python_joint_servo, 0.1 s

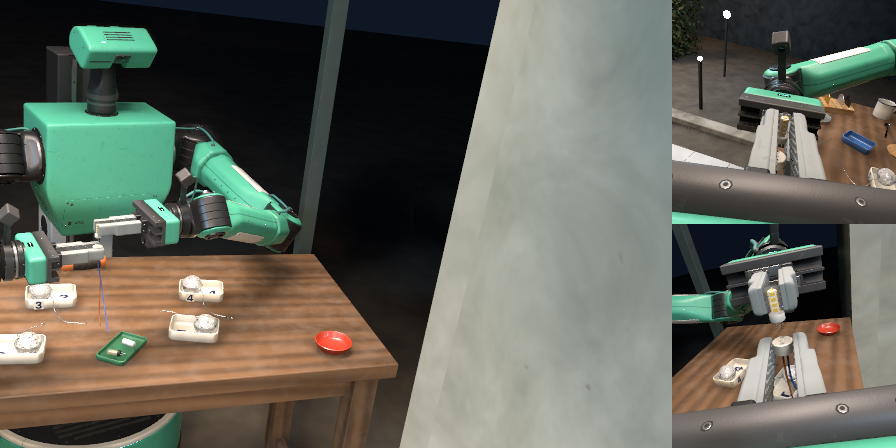R joints 119 52 -132 85 -152 -65 72, 651 -223 232, 5 100 0, 100 -5 0, 17. L joints 77 8 -60 75 -54 38 -51, 651 -210 276, -2 -100 -1, -100 2 0, 11. Torso joints 460. Base. Camera 1777 -628 787, -72 60 -36, 59 79 15
right.servo_j([2.077, 0.907, -2.312, 1.488, -2.654, -1.127, 1.248])
right.gripper.move(0.017)
left.servo_j([1.352, 0.137, -1.052, 1.312, -0.937, 0.666, -0.889])
left.gripper.move(0.011)
torso.move(0.460)
base.move(0.000, 0.000, 0.000)

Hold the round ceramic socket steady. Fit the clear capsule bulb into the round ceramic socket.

right.servo_j([2.076, 0.904, -2.311, 1.488, -2.652, -1.124, 1.249])
right.gripper.move(0.009)
left.servo_j([1.353, 0.139, -1.051, 1.311, -0.935, 0.669, -0.889])
left.gripper.move(0.007)
